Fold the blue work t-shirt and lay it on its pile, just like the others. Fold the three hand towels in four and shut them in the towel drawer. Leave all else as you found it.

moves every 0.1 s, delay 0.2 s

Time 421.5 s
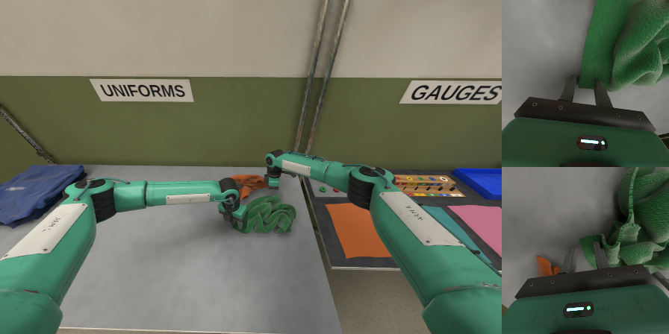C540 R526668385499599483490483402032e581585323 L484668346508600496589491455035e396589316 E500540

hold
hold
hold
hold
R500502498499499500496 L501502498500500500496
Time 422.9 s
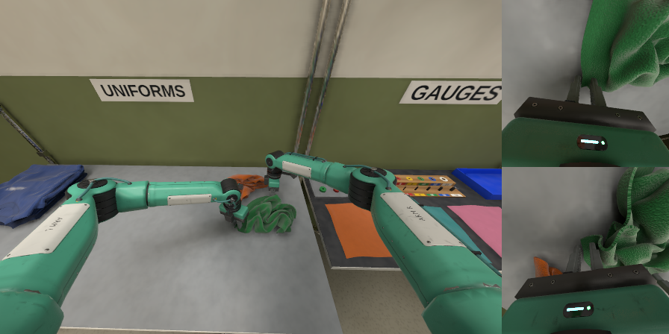C540 R526668384498599484490484402017e582585323 L485668346508600496589491455018e397589316 E500540

R500501496500500500496 L502502497500501500496
R500502495 L503502497
R501501496499500500495 L501502497500500500495
R501501497499500500495 L501502497
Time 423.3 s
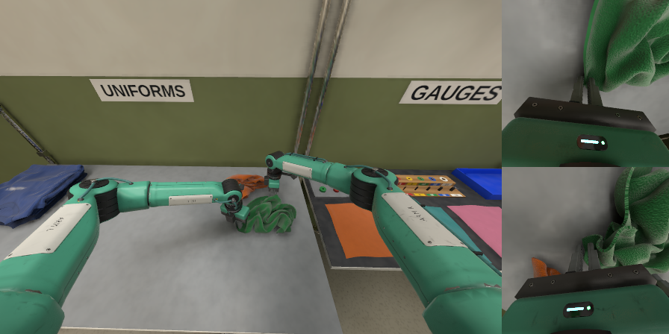C540 R526669383498599484490484402011e583586323 L486668345508600496589491454009e397589317 E500540

R501502498 L500503498
hold
hold
hold
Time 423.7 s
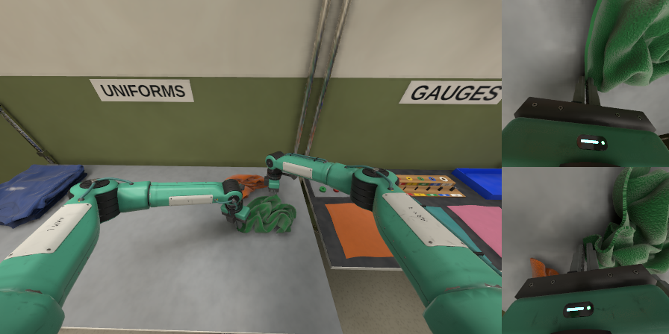C540 R526668383498599483490483402006e583586323 L487668345509600497589491455004e398590317 E500540

hold
hold
hold
L500502498
hold
hold
hold
L500503498
hold
hold
hold
L500502498
hold
hold
L500503498
hold
hold
hold
L500502498
hold
L500503498
hold
hold
hold
L500502498
hold
hold
L500503498
hold
hold
hold
hold
L500502498
hold
hold
L500503498
hold
hold
hold
L500502498
hold
hold
L500503498
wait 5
R500499498503500499507
R500496498505500499521
R500496497507500499500 L500502498
R500497496508500499507
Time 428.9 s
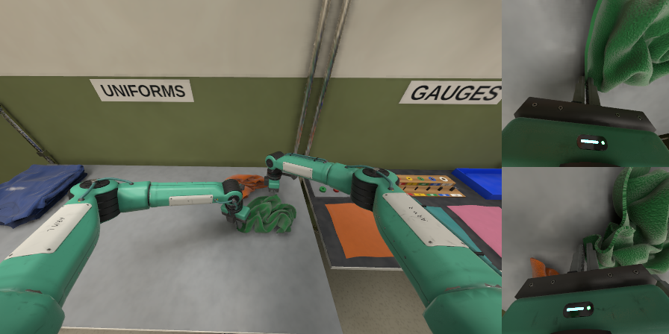C540 R526668383499599485490485402020e585585323 L487668345509600496589491455004e398590317 E500540

R500500495508499499500
R500501497506500500500
R500501498503500500500
R500501498501500500500
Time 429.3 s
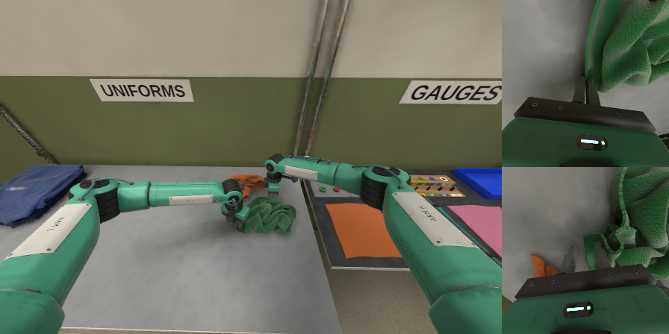C540 R526668381500600496491496400034e590583322 L487668345509600497589491455004e397590317 E500540

R500500499
hold
hold
R500497498499500500500
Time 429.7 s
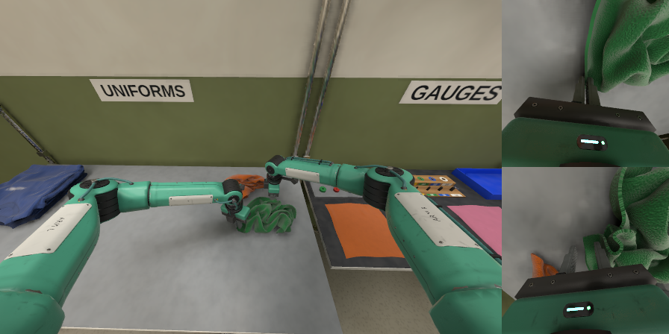C540 R526668381500600498491498400034e590583322 L487668345509600497589491455004e398590317 E500540

R500495497497500500500
R499495495497500501500
R499497493498500501500
R500501494499500500500
R500503497499500500500
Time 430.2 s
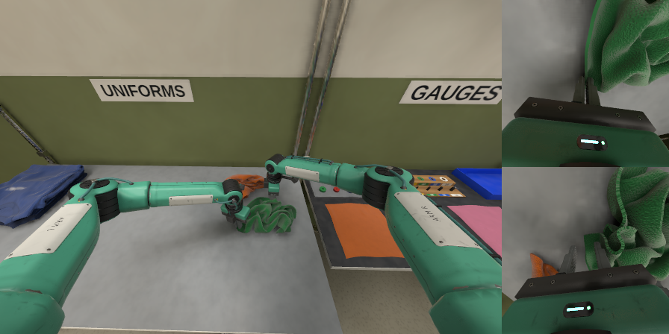C540 R525667380499600495491494401034e591583321 L487668345509600496589491455004e398590317 E500540

hold
hold
R500499499
hold
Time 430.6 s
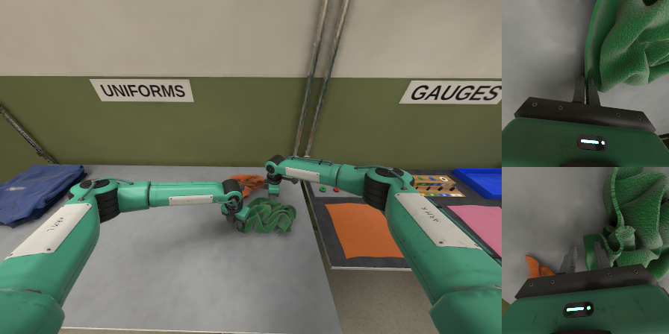C540 R525668379499600493491493401034e590584321 L487668345509600496589491455004e397590317 E500540

hold
R500500499
R500502498
R500503498
R500503499
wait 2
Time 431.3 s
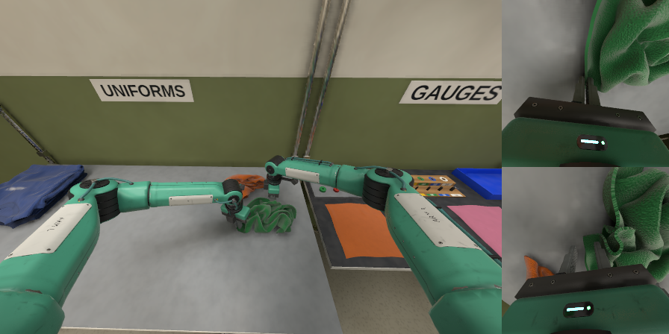C540 R525669379499600493491493401034e590585321 L487668345509600497589491455004e398590317 E500540

R500502499
R500502498500500500496
hold
R500502497500500500495
R500502497
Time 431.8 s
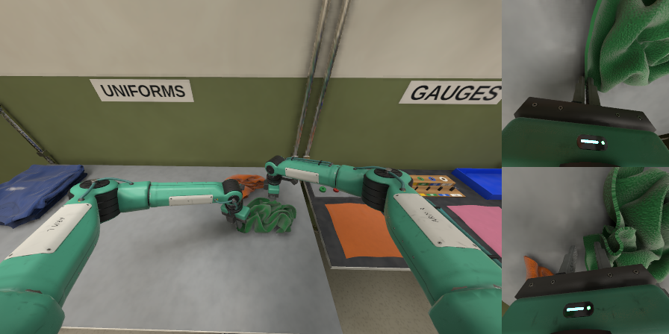C540 R525669379499600493491493401031e590585322 L487668345509600497589491455004e398590317 E500540

R500503497501500500496
R500502496
R500502496500500500496
R500503496
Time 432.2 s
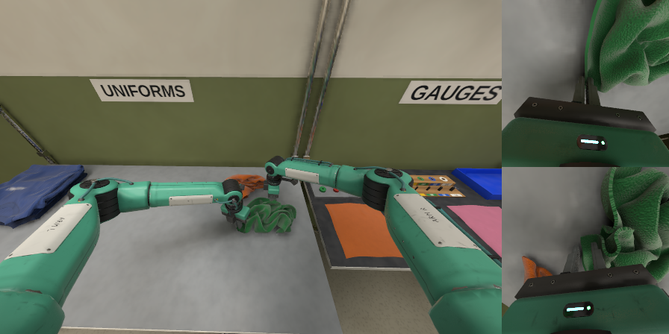C540 R525669378499600493491493401022e591585321 L487668345509600497589491455004e398590317 E500540

R500502496500500500495
R500502495
R500503496500500500495
R500502495
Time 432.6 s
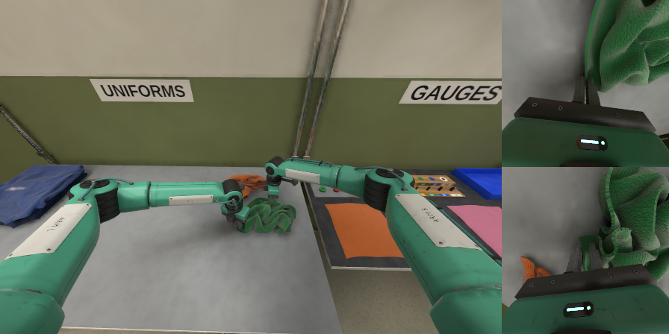C540 R525669377499600493491493401015e591585321 L487668345509600497589491455004e398590317 E500540

R500503495500500500494
R500503496500500500494
R500503497
R500503497
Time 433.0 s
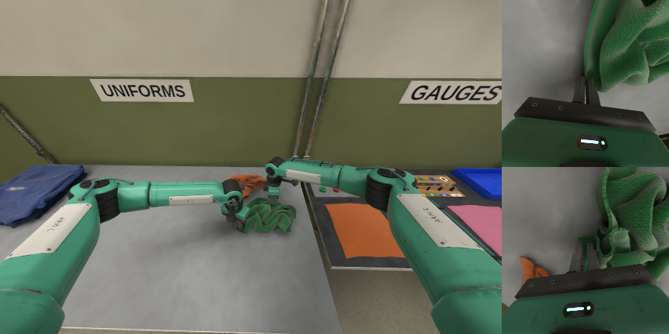C540 R525668376499600494491494401007e592584321 L487668345509600497589491455004e398590317 E500540

hold
R500502497
hold
hold
hold
hold
hold
hold
R499502497
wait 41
R500497498 L499496498
R500492499 L498491498
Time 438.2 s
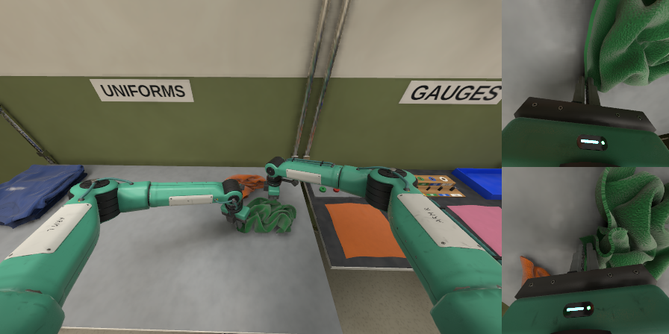C540 R525668376500600494491494401006e592584321 L487668345509600497589491455004e397590317 E500540

R500488500 L497487498
R500485500 L497484498
R500485499501498500500 L498484499500501501500
R501485499501495500500 L498485499500503502500
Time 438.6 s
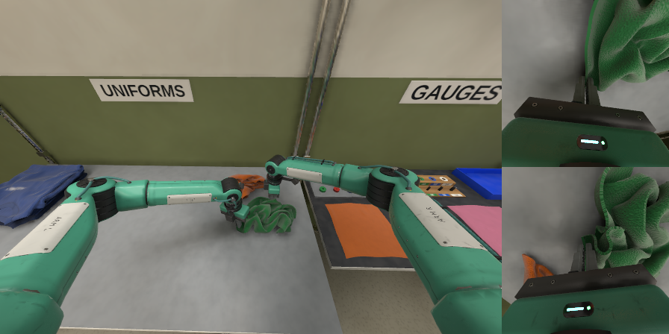C540 R525664376499600493491493401004e593582321 L486664344508600496589491455004e396587316 E500540

R501485499502492500500 L498485499501504503500
R501485499502491500500 L498485499502504503500
R501485498502491500500 L498485498501505503500
R501485498502491501500 L498485498501505503490
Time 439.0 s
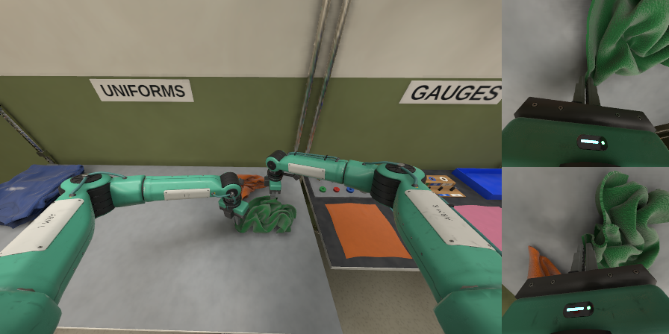C540 R525658376500600496500496400004e595579321 L485658345505600497587494451004e396583317 E500540

R502485498502490501500 L498485499502505503500
R502486498502491500500e505490499 L498487498501504503500
R501491498502495500500 L498491498
R500496499 L499496499500501501500
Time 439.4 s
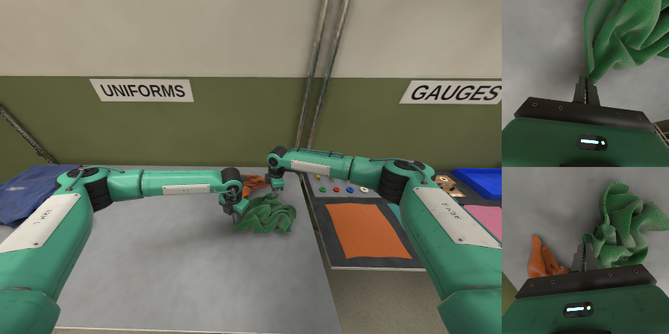C540 R526652376500600498514498401004e598575320 L484652344501600499583499445003e396579319 E500540

hold
hold
hold
hold
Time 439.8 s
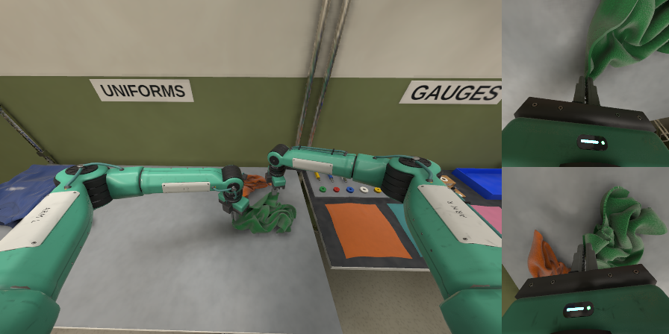C540 R526651376500600500516500401004e598574320 L484650344499600499583500443003e396578319 E500540

hold
hold
hold
hold
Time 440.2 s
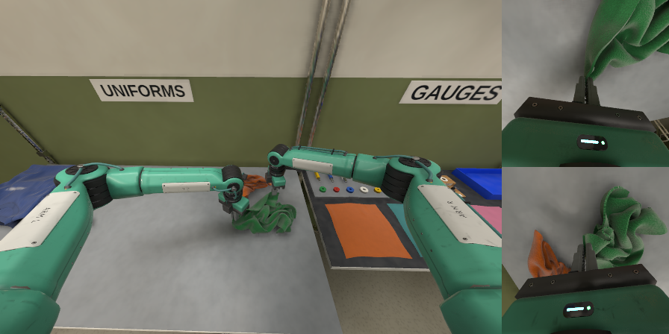C540 R526651376500600500516500401004e598574320 L484650344499600499583500444003e396578319 E500540

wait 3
R501497498 L500497499501501500500
R503487494 L498487498501505499500
R505475491 L495476496500509499500
R506470488 L494471494500511500500
